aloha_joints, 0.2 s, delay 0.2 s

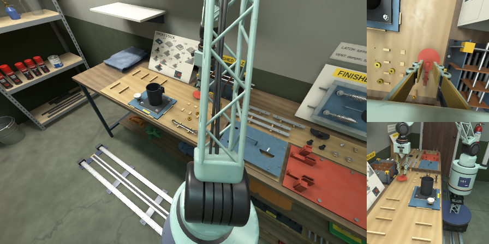R joints 60 35 109 1 36 -61, 388 -623 90, 1 1 -100, 0 -100 -1, 34. Torso joints 105. Base. Camera 24 144 678, 37 -56 -74, -83 -55 0
[1.054, 0.612, 1.908, 0.017, 0.628, -1.071, 0.19, 0.105, 0.000, 0.000, 0.000]

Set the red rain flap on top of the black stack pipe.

[1.047, 0.615, 1.916, -0.009, 0.610, -1.039, 0.19, 0.105, 0.000, 0.000, 0.000]
